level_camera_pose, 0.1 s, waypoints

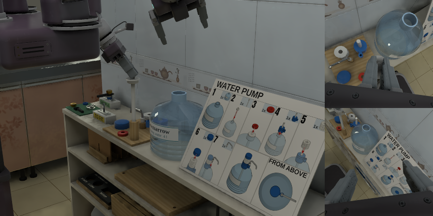R 48 131 1013, 22 73 64, 93 -36 8, 94. L -104 330 1408, 58 81 -1, -1 -1 -100, 12. Base. Camera 583, 0 31 95, 100 1 0
R512533503522573564593464508094 L474582602558581499499499400012 B500500500

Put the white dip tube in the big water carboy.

R512533503523573564593464508094 L474571602559581499499500400006
